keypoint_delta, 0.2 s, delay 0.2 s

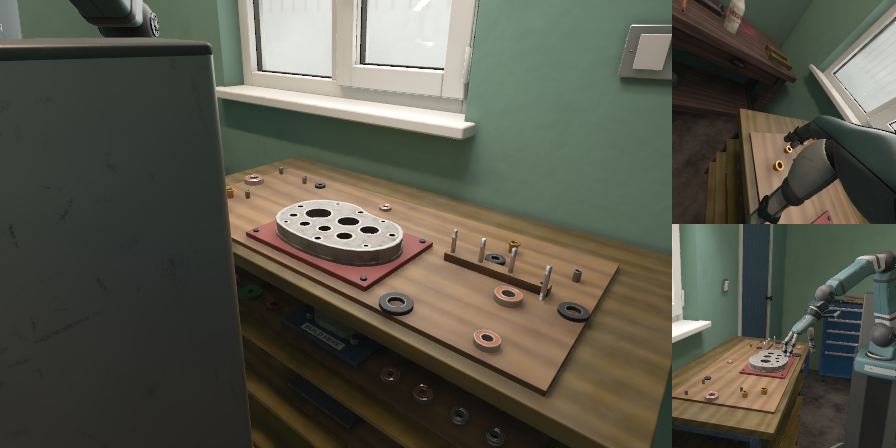R -321 202 794, -1 100 0, -6 0 100, 96, tips 15 -12 123, 21 106 124, 4 106 125. Base. Camera 385, 0 41 91, 100 -1 0

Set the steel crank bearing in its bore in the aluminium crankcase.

R500500501500501499500501499 B599500500
